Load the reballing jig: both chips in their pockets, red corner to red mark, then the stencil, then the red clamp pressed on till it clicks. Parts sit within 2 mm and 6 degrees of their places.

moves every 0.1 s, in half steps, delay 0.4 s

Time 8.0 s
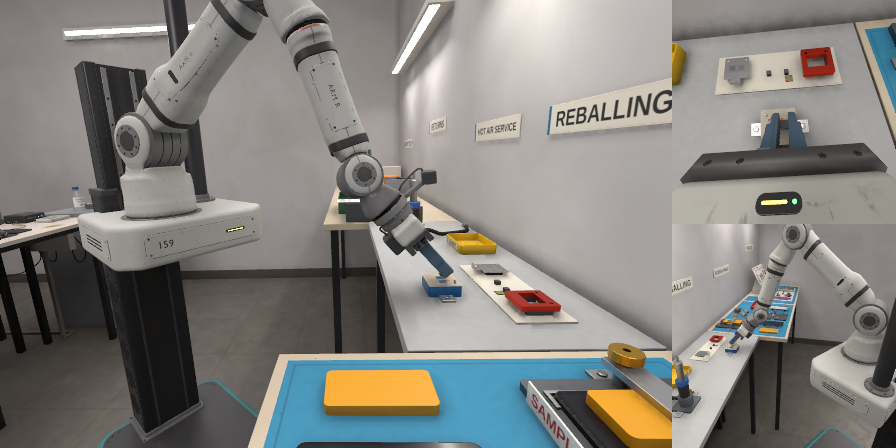C512 R548556387566575498496500400011e472427404

R498514500
R500512500
R500508500
R500504500498500500505
hold
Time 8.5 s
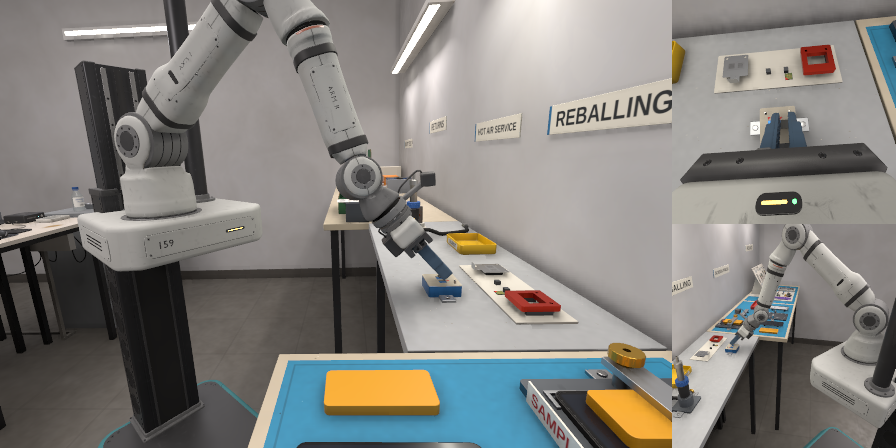C512 R547557387565576498496500400011e473428403

R500502500500500500500
hold
hold
hold
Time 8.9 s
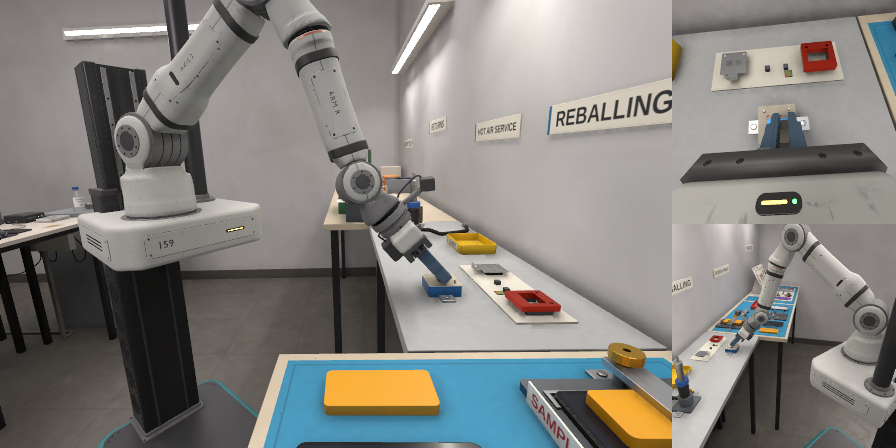C512 R547559387566575497496500400011e474429403

R502500504
hold
R501498506
hold
R500498504
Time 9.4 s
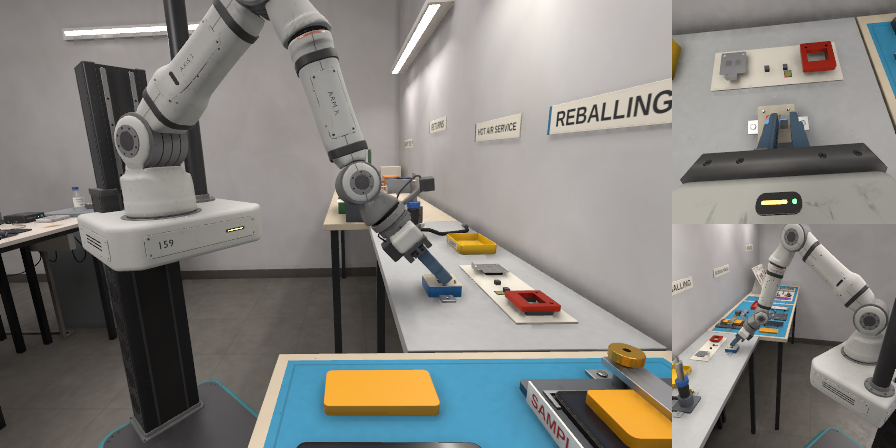C512 R547559387566575497496500400016e474429403

R500500504
hold
hold
hold
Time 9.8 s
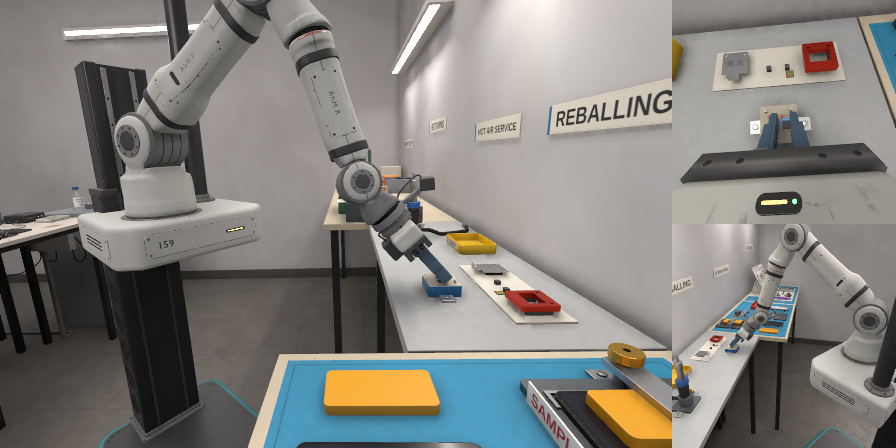C512 R547559388566575497496500400016e474429403

R500500498
R498500496
R488498495
R482496498
R485496509
R494500518
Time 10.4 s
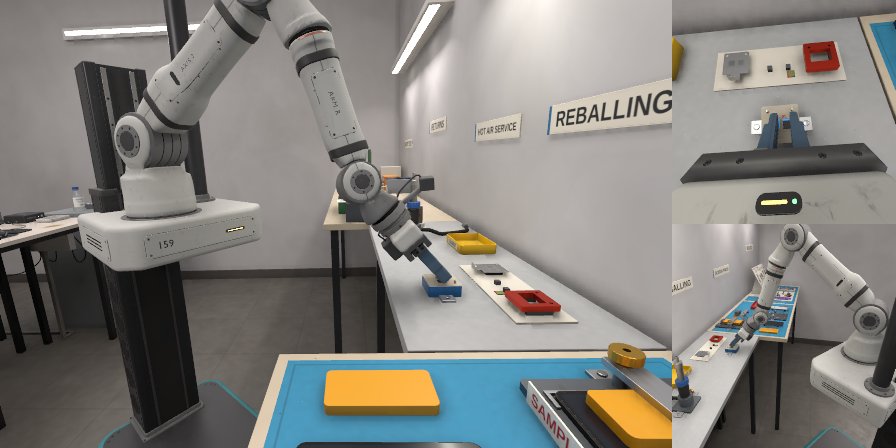C512 R547559388566575497496500400016e474429404

R500502516
R503502508
R504502502
R504502500
